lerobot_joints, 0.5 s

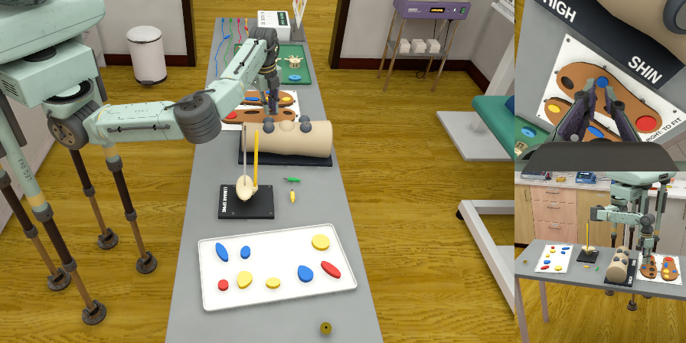R joints -13 104 -83 89 98 -91 127, 523 499 70, 7 13 -99, -39 -91 -15, 15. Torso joints 533. Base. Camera 1092 -448 798, -40 62 -68, 83 56 3
{"j1.pos": -13.2, "j2.pos": 103.6, "j3.pos": -82.7, "j4.pos": 89.2, "j5.pos": 97.7, "j6.pos": -91.2, "j7.pos": 126.8, "grip.pos": 12, "t1.pos": 532.6, "forward.pos": 0.0, "left.pos": 0.0, "turn_left.pos": 0.0}

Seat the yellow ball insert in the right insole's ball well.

{"j1.pos": 1.7, "j2.pos": 109.3, "j3.pos": -69.3, "j4.pos": 113.1, "j5.pos": 91.7, "j6.pos": -84.1, "j7.pos": 135.7, "grip.pos": 46, "t1.pos": 533.6, "forward.pos": 0.0, "left.pos": -0.1, "turn_left.pos": 0.0}
